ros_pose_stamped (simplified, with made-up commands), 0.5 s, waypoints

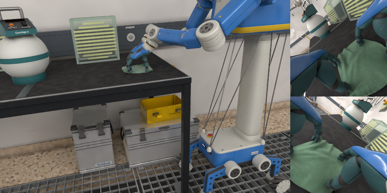R 549 -224 845, 4 12 -99, 99 -16 2, 78, tips 15 2 124, 21 92 126, 5 97 125. L 574 -96 846, -1 -14 -99, -98 21 -2, 70, tips 15 -3 124, 21 -87 126, 4 -89 125. Base. Camera 818 1095 1172, -21 -90 -37, -97 25 -6
right_pose: {position: {x: 0.5491, y: -0.2239, z: 0.8452}, orientation: {x: -0.760, y: -0.647, z: -0.056, w: 0.035}}
right_gripper: {position: 0.0780}
right_thumb: {thumb_x: 0.0151, thumb_y: 0.0018, thumb_z: 0.1242}
right_index: {index_x: 0.0214, index_y: 0.0924, index_z: 0.1256}
right_middle: {middle_x: 0.0047, middle_y: 0.0971, middle_z: 0.1250}
left_pose: {position: {x: 0.5744, y: -0.0955, z: 0.8456}, orientation: {x: 0.624, y: -0.778, z: 0.050, w: 0.048}}
left_gripper: {position: 0.0704}
left_thumb: {thumb_x: 0.0152, thumb_y: -0.0029, thumb_z: 0.1244}
left_index: {index_x: 0.0209, index_y: -0.0875, index_z: 0.1261}
left_middle: {middle_x: 0.0042, middle_y: -0.0891, middle_z: 0.1252}
base: {forward: 0.0000, left: 0.0000, turn_left: 0.000}

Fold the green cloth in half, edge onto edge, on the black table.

right_pose: {position: {x: 0.5420, y: -0.2227, z: 0.8428}, orientation: {x: -0.759, y: -0.647, z: -0.056, w: 0.042}}
right_gripper: {position: 0.0958}
right_thumb: {thumb_x: 0.0150, thumb_y: -0.0081, thumb_z: 0.1243}
right_index: {index_x: 0.0215, index_y: 0.1010, index_z: 0.1256}
right_middle: {middle_x: 0.0037, middle_y: 0.1058, middle_z: 0.1249}
left_pose: {position: {x: 0.5673, y: -0.0934, z: 0.8428}, orientation: {x: 0.621, y: -0.781, z: 0.046, w: 0.050}}
left_gripper: {position: 0.0958}
left_thumb: {thumb_x: 0.0152, thumb_y: 0.0098, thumb_z: 0.1235}
left_index: {index_x: 0.0209, index_y: -0.1009, index_z: 0.1251}
left_middle: {middle_x: 0.0042, middle_y: -0.1111, middle_z: 0.1229}
base: {forward: 0.0002, left: 0.0005, turn_left: -0.001}
